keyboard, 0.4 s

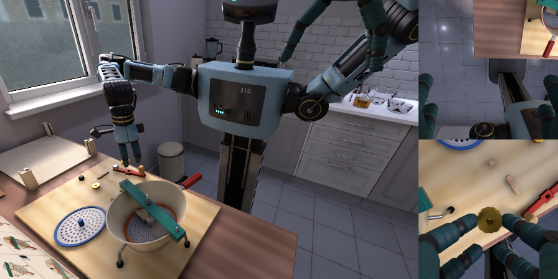R -241 394 528, 0 100 1, -47 -1 88, 22, tips 19 -18 131, 19 21 131, -19 13 129, -19 -14 129. L 199 40 355, 0 100 0, -90 0 44, 112, tips 19 66 131, 19 -66 131, -19 -66 131, -19 66 131. Base. Camera 1422, 2 51 86, 100 -4 0

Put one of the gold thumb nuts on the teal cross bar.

R> d67 r26 s80 q2 x15 thumb 0 -1 0 index 0 2 1 middle 0 2 1
